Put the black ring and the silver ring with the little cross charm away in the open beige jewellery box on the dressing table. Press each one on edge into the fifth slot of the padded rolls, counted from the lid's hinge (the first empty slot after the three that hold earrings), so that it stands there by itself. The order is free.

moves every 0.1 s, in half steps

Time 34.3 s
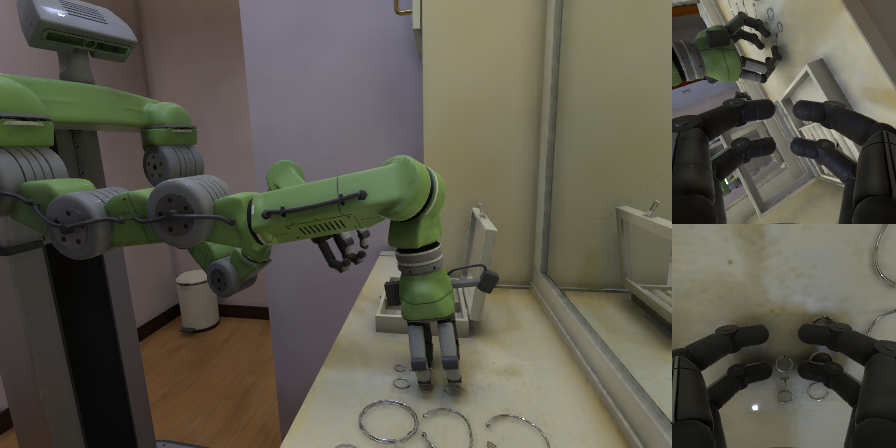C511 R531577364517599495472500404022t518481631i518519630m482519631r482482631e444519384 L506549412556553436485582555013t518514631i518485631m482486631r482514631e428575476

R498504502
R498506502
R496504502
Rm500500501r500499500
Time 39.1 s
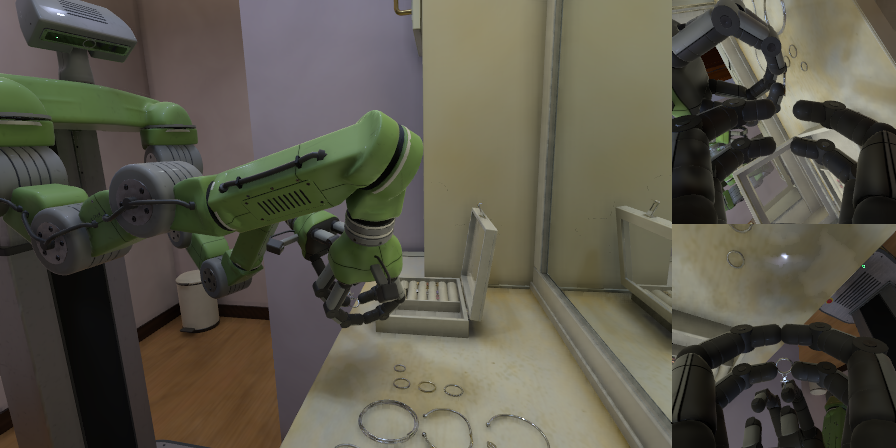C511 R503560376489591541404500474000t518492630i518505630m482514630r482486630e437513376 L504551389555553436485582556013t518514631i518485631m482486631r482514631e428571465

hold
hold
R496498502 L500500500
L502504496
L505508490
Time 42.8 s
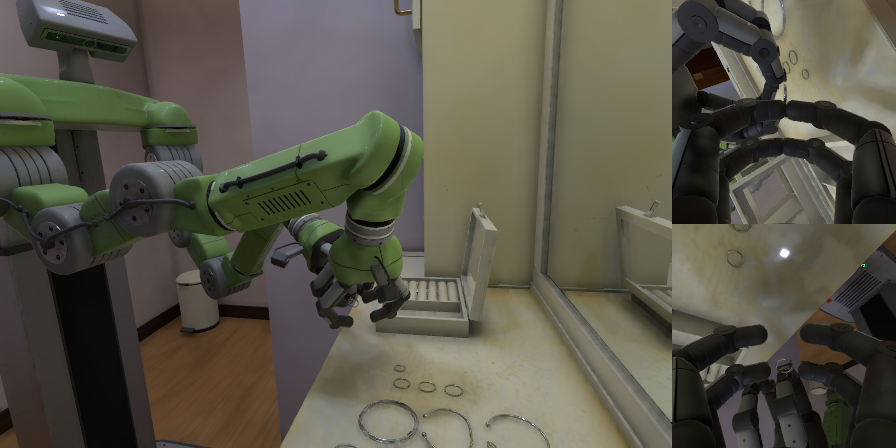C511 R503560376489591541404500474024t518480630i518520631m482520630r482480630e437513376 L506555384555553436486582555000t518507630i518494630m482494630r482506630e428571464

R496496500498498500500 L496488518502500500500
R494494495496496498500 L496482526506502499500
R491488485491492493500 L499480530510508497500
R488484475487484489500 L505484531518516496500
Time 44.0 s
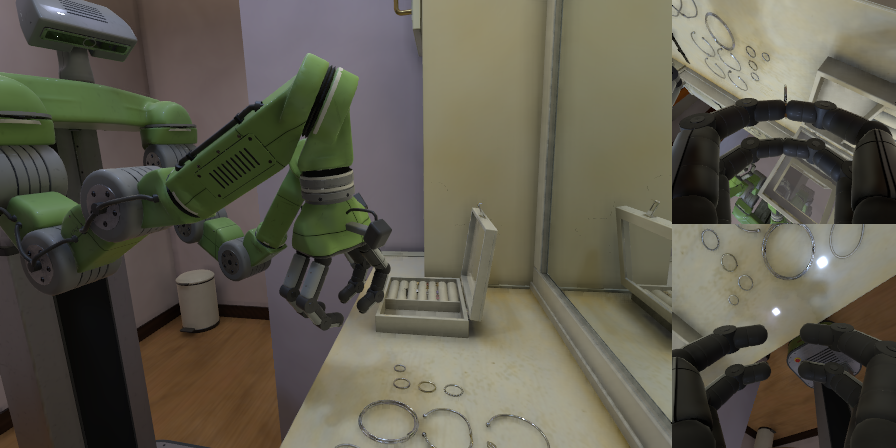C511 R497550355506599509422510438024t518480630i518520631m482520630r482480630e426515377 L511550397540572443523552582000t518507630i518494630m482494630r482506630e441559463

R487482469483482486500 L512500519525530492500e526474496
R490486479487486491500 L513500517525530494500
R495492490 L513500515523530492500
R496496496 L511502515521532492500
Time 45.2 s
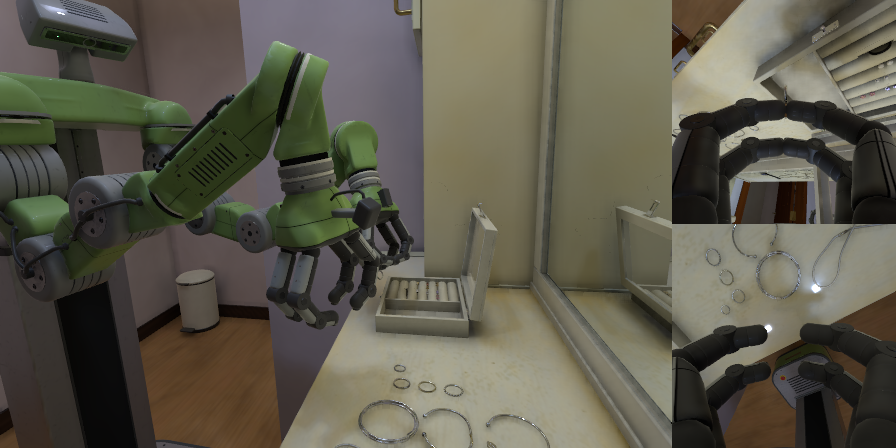C511 R495547349513599500429509430024t518480630i518520631m482520630r482480630e422516377 L519554407517590459582510556000t518507630i518494630m482494630r482506630e453543463

L511508513514536495500
L513510513514536495500
L511510513512536495500
L511508513510536497500
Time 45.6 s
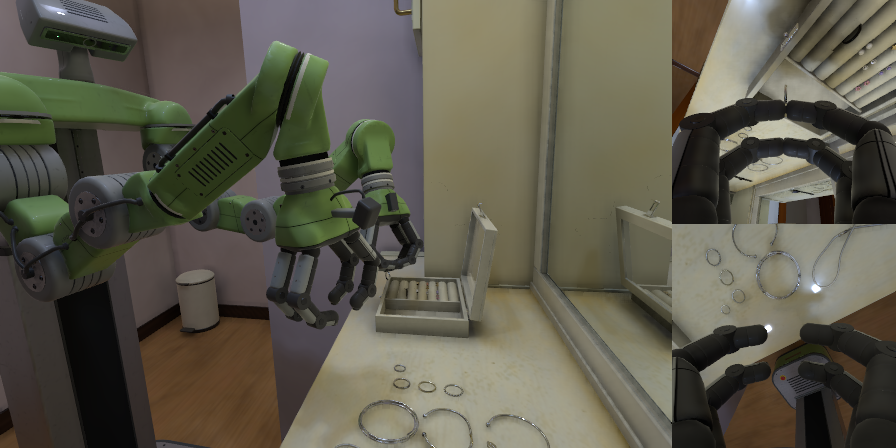C511 R495547349513599500429509430024t518480630i518520631m482520630r482480630e422516377 L522556409509593464594503533000t518507630i518494630m482494630r482506630e457537463

L511510513510536497500
L511512513510538497500
L511514513510538497500
L511514511508538499500
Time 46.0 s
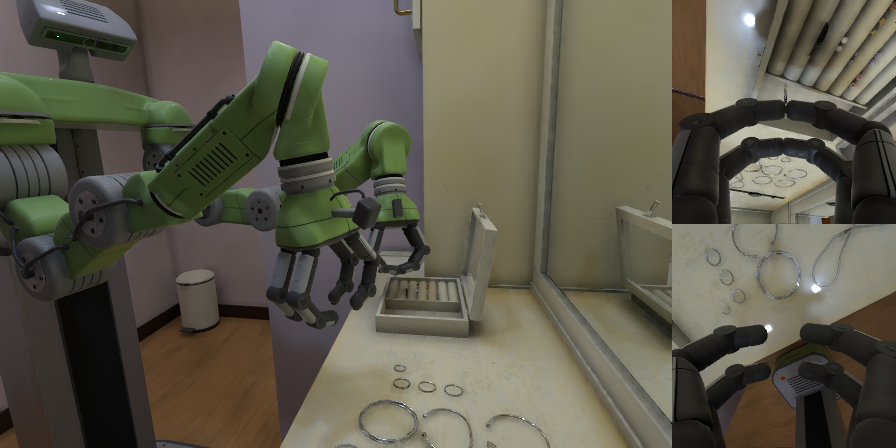C511 R495547349513599500429509430024t518480630i518520631m482520630r482480630e422516377 L524559411502595470600500506000t518507630i518494630m482494630r482506630e460530462

L511512511508536499500
L511512511506536499500
L509510511506530499500
L505508508504522498500
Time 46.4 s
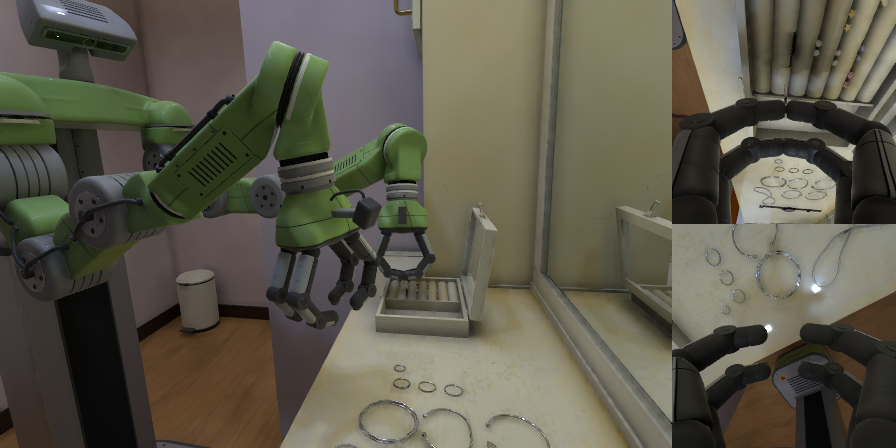C511 R495547349513599500429509430024t518480630i518520631m482520630r482480630e422516377 L527562413495597475599501483000t518507630i518494630m482494630r482506630e463523462

L499504506502512498500
hold
L498498504
hold
hold
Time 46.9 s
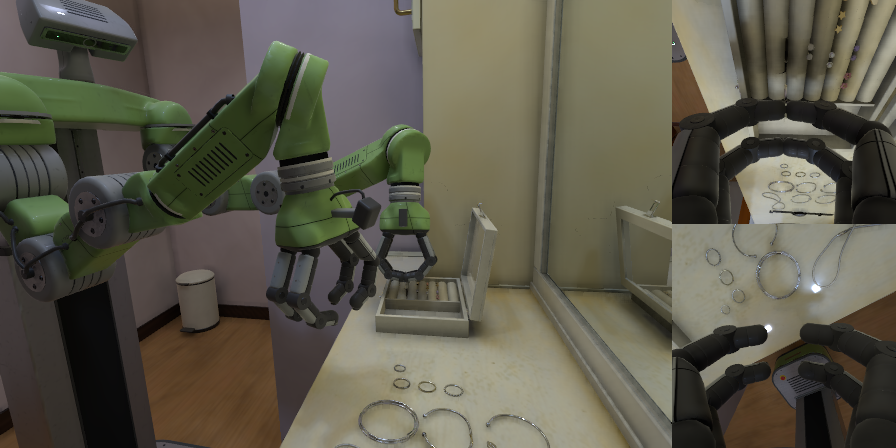C511 R495547349513599500429509430024t518480630i518520631m482520630r482480630e422516377 L527563414494597477597500476000t518507630i518494630m482494630r482506630e464522462

hold
R500498502
hold
R500498502
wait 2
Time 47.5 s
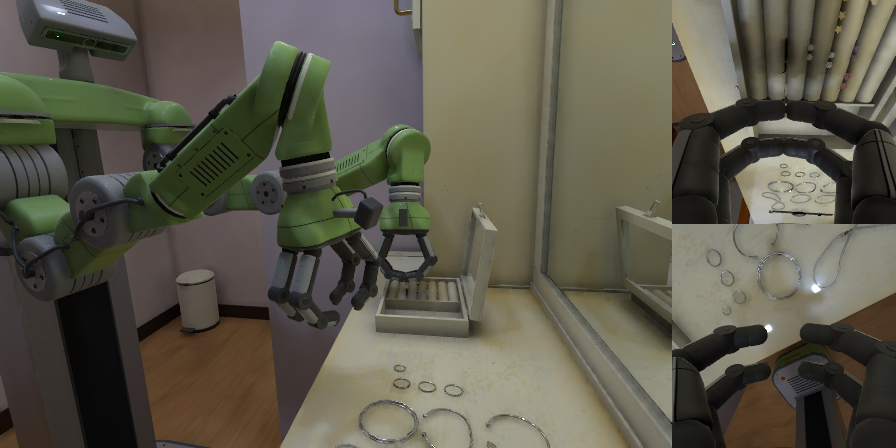C511 R496547349513599500429509430024t518480630i518520631m482520630r482480630e423516377 L527563414494597477597500476000t518507630i518494630m482494630r482506630e464522462

hold
L496502502
L496508504
L498514504
L498518504
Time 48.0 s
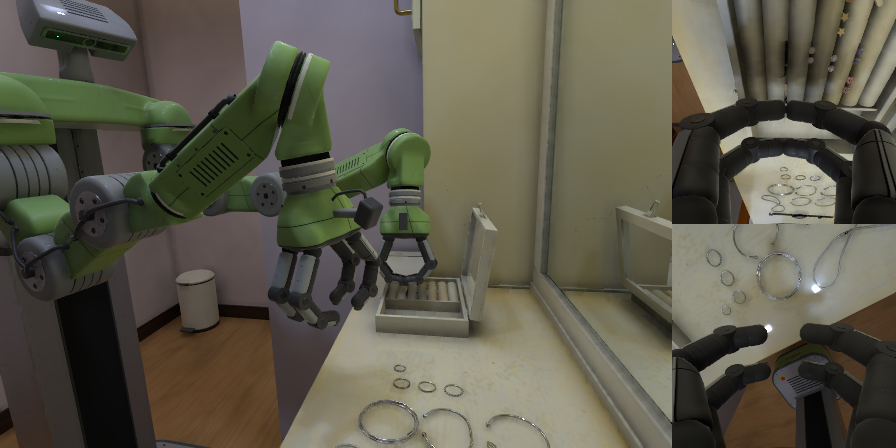C511 R496547349513599500429509430024t518480630i518520631m482520630r482480630e423516377 L527565414494597477597500476000t518507630i518494630m482494630r482506630e463523462

L498516504
L498514504498502500500
L498512504
L496512504
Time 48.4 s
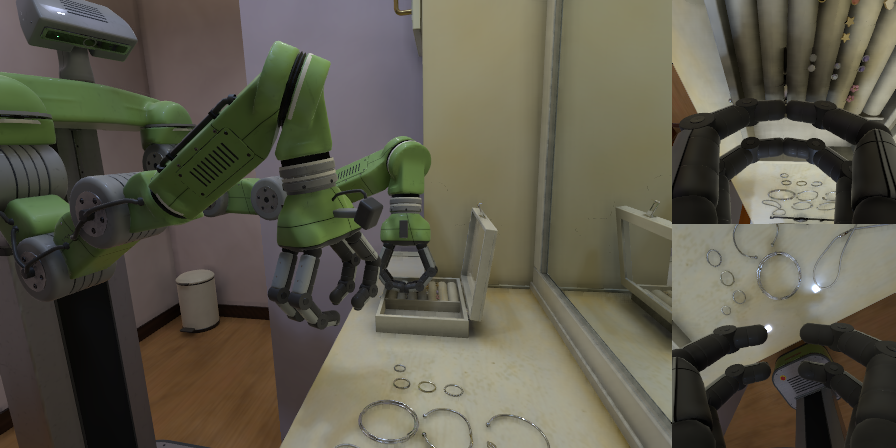C511 R496547349513599500429509430024t518480630i518520631m482520630r482480630e423516377 L527569414494597476597500475000t518507630i518494630m482494630r482506630e463525462

L496510502
L496510502
L498508502t500495497i500507497
L498506502
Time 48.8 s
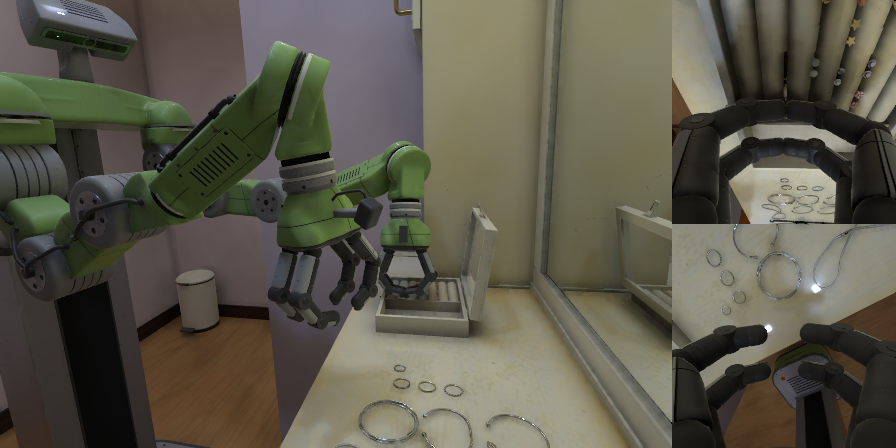C511 R496547349513599500429509430024t518480630i518520631m482520630r482480630e423516377 L527571414494597476597500475000t518507630i518494630m482494630r482506630e463526462

hold
hold
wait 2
Lt500497498i500504498m500504498r500496498
Lt500501500i500501500m500501500r500499500
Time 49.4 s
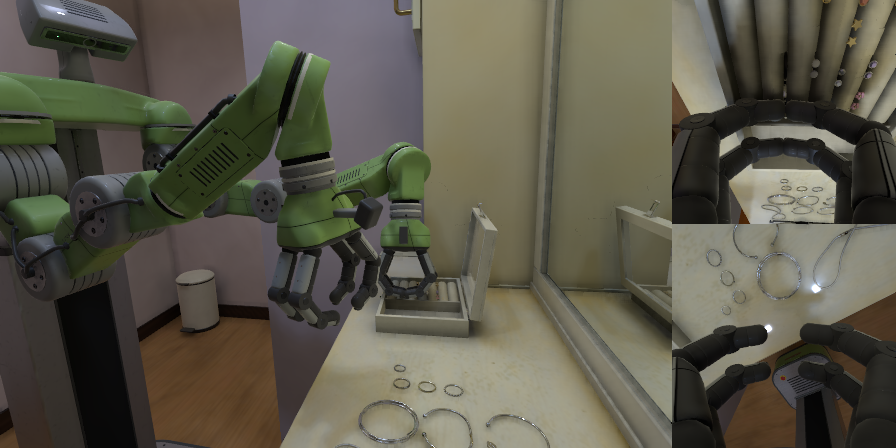C511 R496547349513599500429509430024t518480630i518520631m482520630r482480630e423516377 L527571414494597476597500475000t518507630i518494631m482494630r482506630e463527462

Li500499500m500499500r500501500
Lt500502500i500498500m500498500r500502500
Lt500502500i500498500m500498500r500502500
Lt500503500i500497500m500497500r500503500
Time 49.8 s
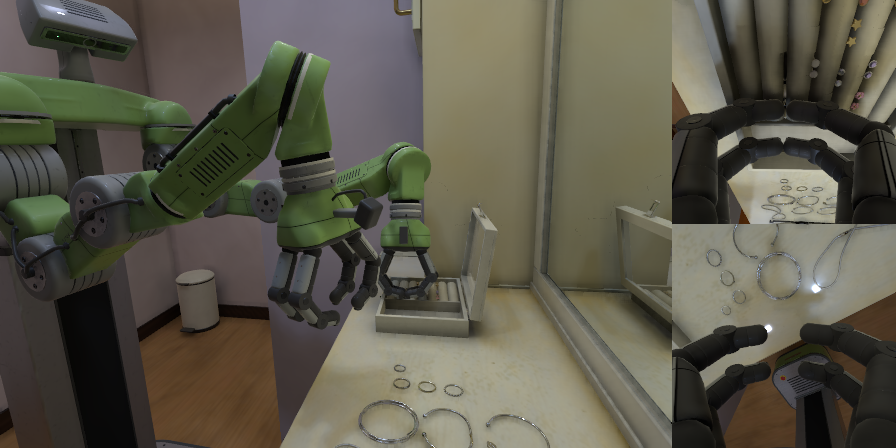C511 R496547349513599500429509430024t518480630i518520631m482520630r482480630e423516377 L527571414494597476597500475001t518509630i518492631m482492630r482508631e463527462

Lt500504500i500492500m500494500r500506500
Li500492500
Lt500502500i500493500r500504500
Lt500501500i500495500
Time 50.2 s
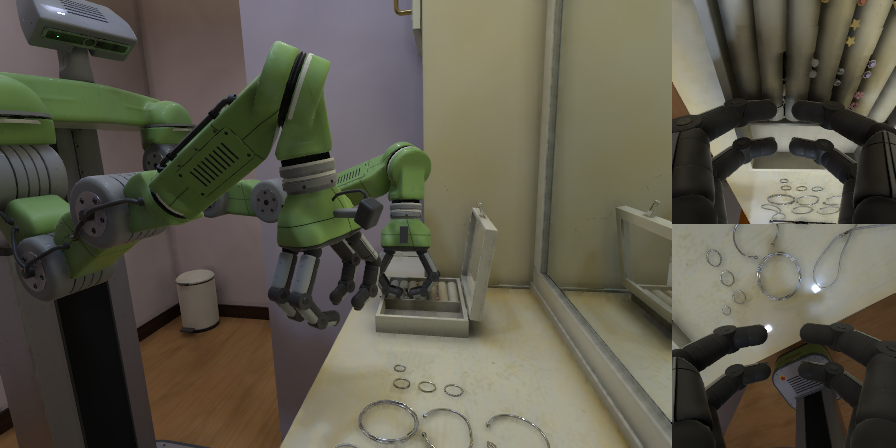C511 R496547349513599500429509430024t518480630i518520631m482520630r482480630e423516377 L528571414494597476597500475011t518513630i518486630m482487630r482513631e463527462

Lr500501500
hold
L496494504i500498501
L496488504i500499501
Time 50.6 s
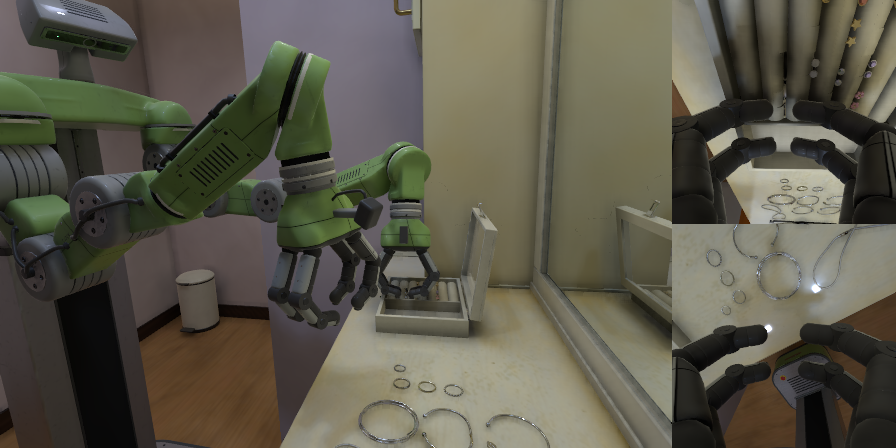C511 R496547349513599500429509430024t518480630i518520631m482520630r482480630e423516377 L527571414494597476597500475015t518514630i518483630m482486630r482514631e463526462

L496476502i500501501
L496464504i500503500
L488452505
L475444508
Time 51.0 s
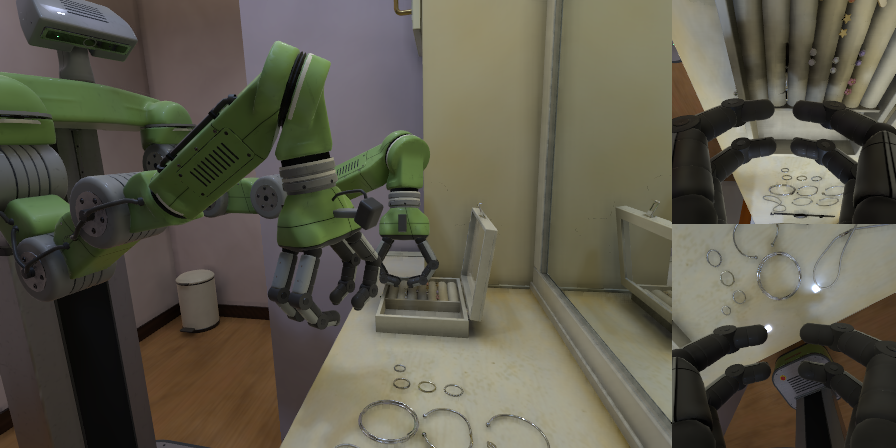C511 R496547349513599500429509430024t518480630i518520631m482520630r482480630e423516377 L527564414494597476597500475013t518514630i518485631m482486630r482514631e463524462

L461440513
L448436516
L444438517
L444440517
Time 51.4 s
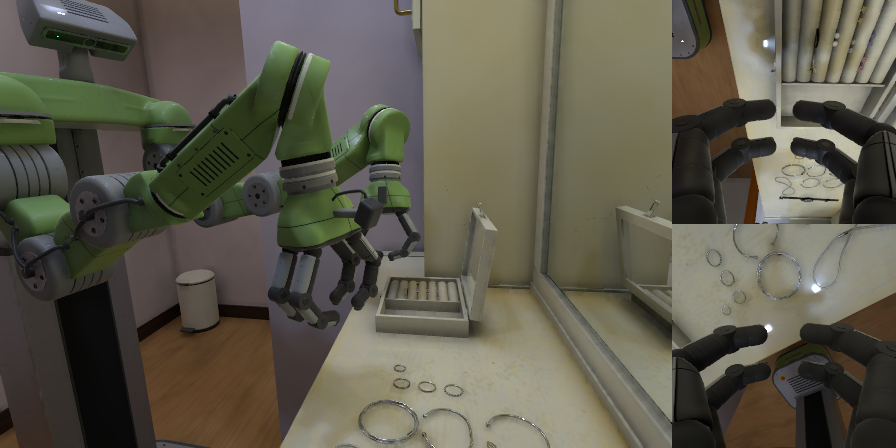C511 R496547349513599500429509430024t518480630i518520631m482520630r482480630e423516377 L518552417495597476597499475012t518514630i518486631m482486630r482514631e458522464

L453450514502500502500
L465466511
L479480506
L490492503
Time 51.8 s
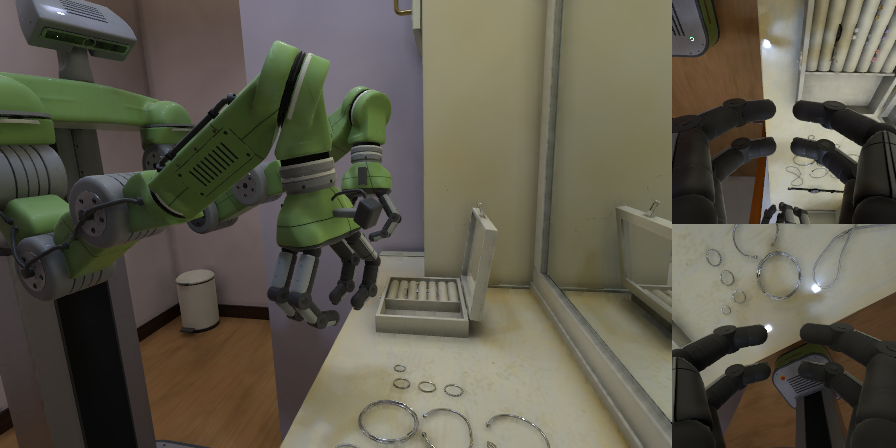C511 R496547349513599500429509430024t518480630i518520631m482520630r482480630e423516377 L510544419495597476597499476012t518514630i518486631m482486630r482514631e452517466

hold
Le494482503
hold
hold
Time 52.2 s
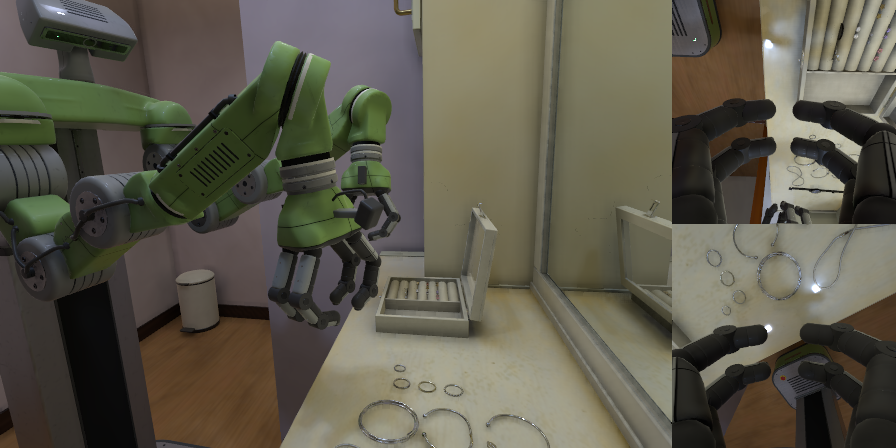C511 R496547349513599500429509430024t518480630i518520631m482520630r482480630e423516377 L510544418494597476597500475012t518514630i518486631m482486630r482514631e452516466

hold
hold
hold
hold
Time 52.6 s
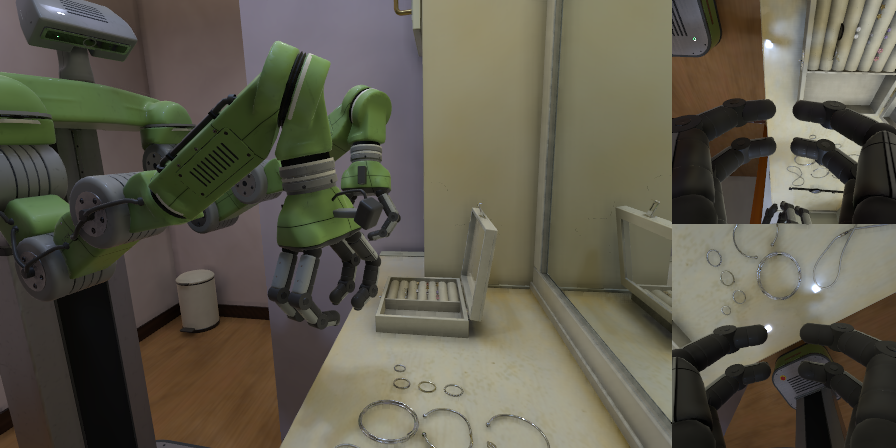C511 R496547349513599500429509430024t518480630i518520631m482520630r482480630e423516377 L510544418494597476597500475012t518514630i518486631m482486630r482514631e452516466

hold
hold
hold
hold
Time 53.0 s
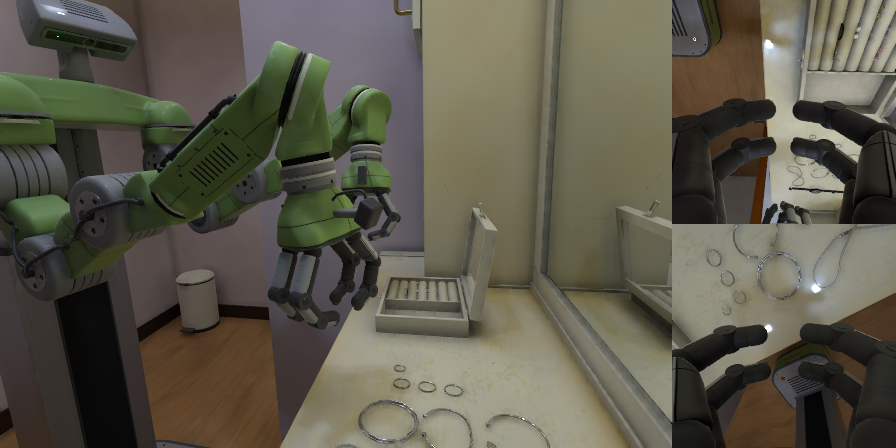C511 R496547349513599500429509430024t518480630i518520631m482520630r482480630e423516377 L510544418494597476597500475012t518514630i518486631m482486630r482514631e452516466

done
